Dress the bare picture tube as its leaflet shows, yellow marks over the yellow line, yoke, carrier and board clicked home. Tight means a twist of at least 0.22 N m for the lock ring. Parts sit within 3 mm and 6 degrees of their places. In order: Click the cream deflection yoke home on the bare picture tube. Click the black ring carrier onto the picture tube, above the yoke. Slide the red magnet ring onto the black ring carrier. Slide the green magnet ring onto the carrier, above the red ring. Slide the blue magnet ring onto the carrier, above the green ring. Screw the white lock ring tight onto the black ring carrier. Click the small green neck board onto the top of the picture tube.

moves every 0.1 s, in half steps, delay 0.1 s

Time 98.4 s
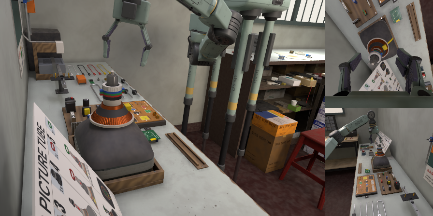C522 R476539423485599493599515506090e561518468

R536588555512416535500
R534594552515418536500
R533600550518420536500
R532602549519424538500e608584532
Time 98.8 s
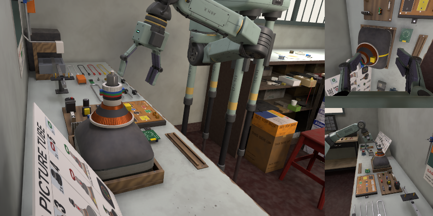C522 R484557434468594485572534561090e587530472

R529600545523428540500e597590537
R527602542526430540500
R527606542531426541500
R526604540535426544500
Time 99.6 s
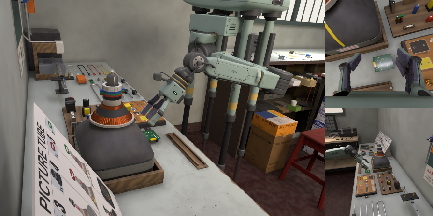C522 R494596449440575473467508594090e616569492

R505518507510484510500
hold
hold
hold
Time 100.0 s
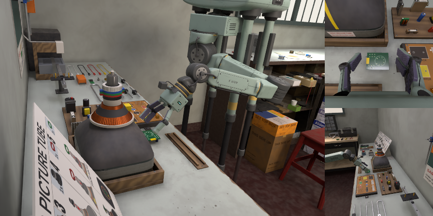C522 R494600451438573471458500591090e617573495

hold
hold
R500518497502500499500
R502534496
R502538496
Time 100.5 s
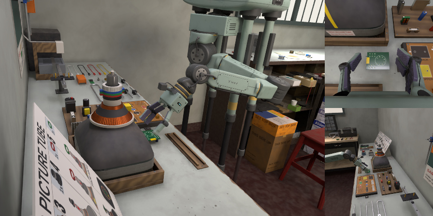C522 R494603450438573472458500591090e617574495

R503530498
R502518499500502497500
hold
R500500500500500500500
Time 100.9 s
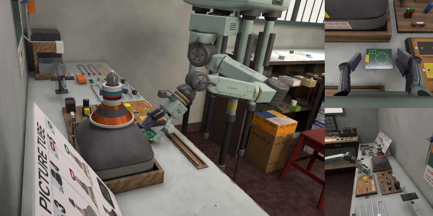C522 R495607450439574472459500591090e617576496

hold
hold
R500502500500500500469
R500504500
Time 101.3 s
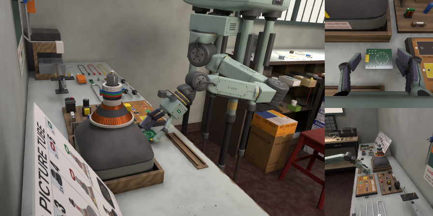C522 R495607450438574472458500591090e617576496

hold
hold
hold
hold
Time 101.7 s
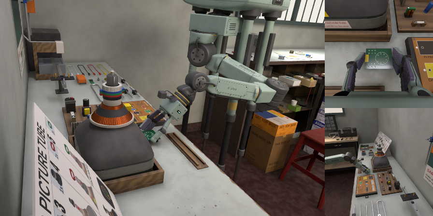C522 R495608450438574472458500591070e617576496

hold
hold
R500478500500496500500
R499456498500490500500
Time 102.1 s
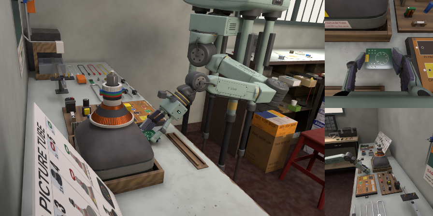C522 R495606450439573471457500590069e617576496

R499434496500478500500
R497424495500468500500
R497418492499464498500
R494414492499462498500
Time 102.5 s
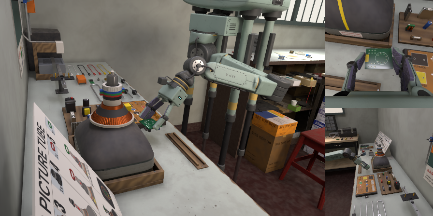C522 R494593449444574462443500582069e615570492

R495416489500460500500
R494414487500460500500
R491416484500462500500
R490416482500460500500
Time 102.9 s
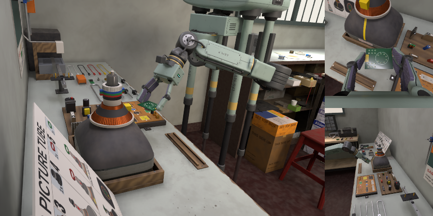C522 R493573446459574447420500561069e605552480

R488416479500460500500
R487416478498460501500
R485418479497460500500
R486418476499460498500
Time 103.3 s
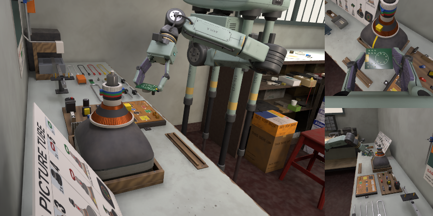C522 R491556442476574437406500535069e592535473

R481420472500462500500
R480424468500462500500
R475426464497460500500
R473434461497460500500
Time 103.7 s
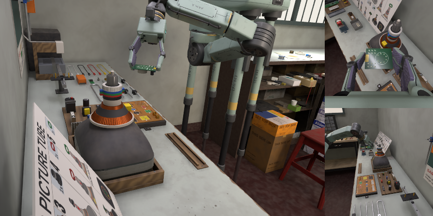C522 R486540435495574433400500508069e576519471

R466448451498460501500
R458462439500460500500
R452482431497462500500
R447494425497462500500
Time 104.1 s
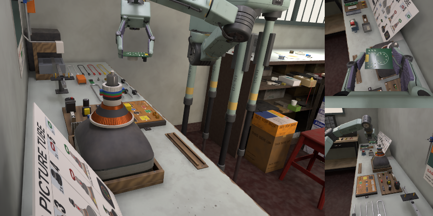C522 R480532426512574434402501482069e562512471

R451506429497466500500
R458510439497472500500
R471518459497482500500
R485524479498492501500
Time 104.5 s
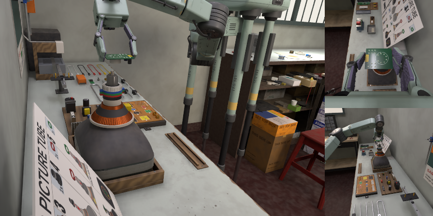C522 R470532413528574439409501459069e539511471

R496520491
hold
hold
hold
